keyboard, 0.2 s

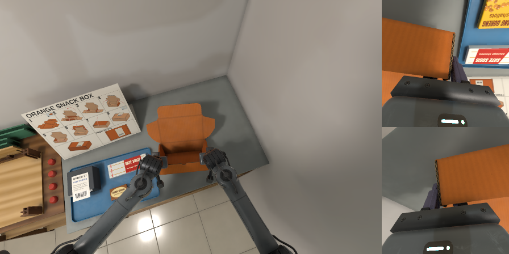R 83 889 206, -3 96 29, -100 0 -9, 30. L -151 890 183, -2 96 29, -100 0 -9, 30. Base. Head 12 68. Camera 976, 0 93 38, 100 0 0

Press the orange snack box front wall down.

R> f17 s2 i8 j1 x1 L> f18 s3 i8 j1 x1
